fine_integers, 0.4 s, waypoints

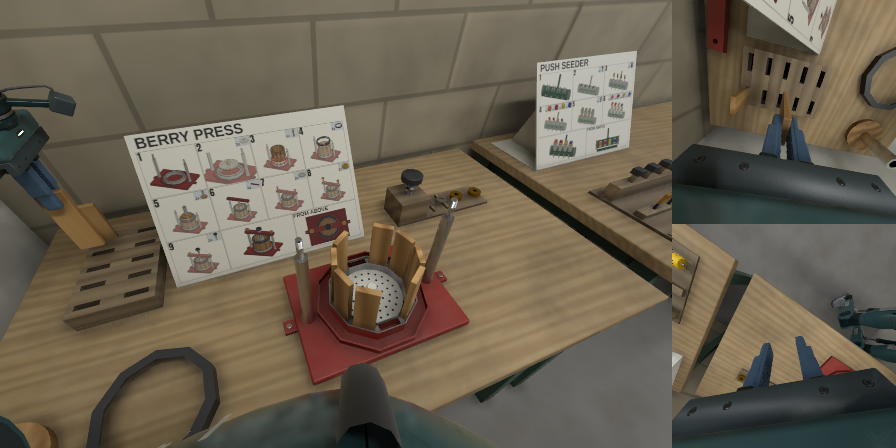R 455 -493 284, 0 0 -100, -95 31 0, 33. L 429 484 216, 2 1 -100, -91 -42 -2, 9. Base. Head 5 43. Camera 112 7 491, 73 6 -68, 8 -100 0
45536,-49325,28416,-18440,25426,84,3271,42902,48393,21552,-26322,16845,-133,870,0,0,0,802,7510

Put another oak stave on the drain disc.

45547,-49326,28415,-18441,25425,79,3271,34730,36296,23642,-26242,16896,117,0,-1,1,0,800,7500
